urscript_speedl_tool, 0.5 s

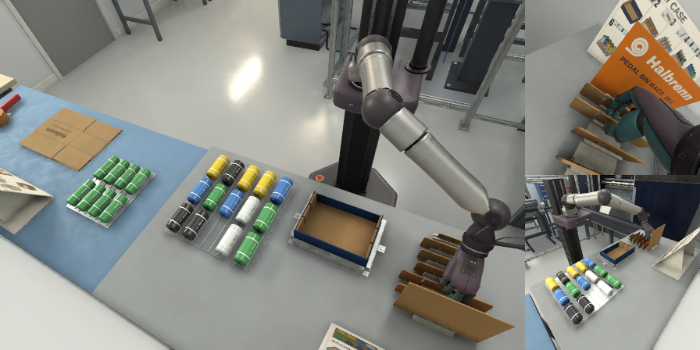R 419 897 283, 0 100 0, -47 0 -88, 16, tips 15 32 125, 24 62 125, 6 63 126, -10 40 66, -22 39 59. Base. Camera 955, -8 78 62, 99 11 0

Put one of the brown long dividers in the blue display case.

speedl(in_tool([0.001, 0.000, 0.001, 0.00, 0.00, 0.00]), a=5)
rq_move(255)
set_thumb([0.000, 0.019, 0.000])
set_index([0.000, -0.018, -0.001])
set_middle([0.000, -0.023, 0.000])
set_ring([0.000, 0.000, 0.000])
set_little([0.000, 0.000, 0.000])
set_base([0.000, 0.000, 0.000])
